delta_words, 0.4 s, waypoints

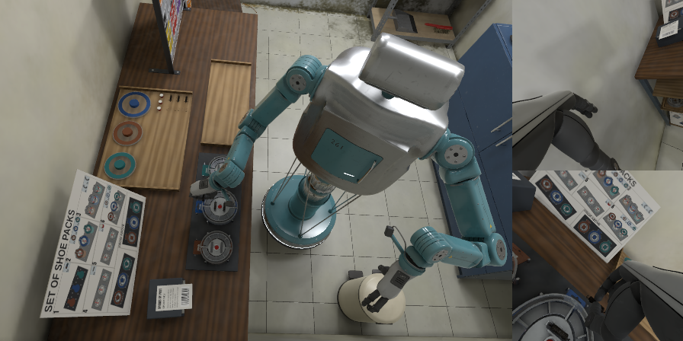R -96 1096 386, 3 100 0, -100 3 2, 0, tips 18 36 106, 19 55 108, 7 45 63. L 429 906 66, 0 100 0, 52 0 86, 96, tips 15 12 123, 21 -106 124, 4 -106 125. Base. Camera 1176, 8 90 42, 100 -9 0

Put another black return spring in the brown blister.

R right 53 down 12 near 124 tipright 2t501505497i501495497m500500500 L right 0 tipaway 0 B500500500
